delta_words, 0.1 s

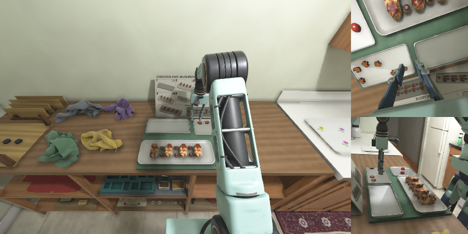R 130 584 627, 0 100 -1, -100 0 5, 36. Base. Camera 1569, 0 68 73, 100 0 0

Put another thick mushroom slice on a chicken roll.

R right 30 down 25 away 27 tipaway 1 ccw 1 B500500500
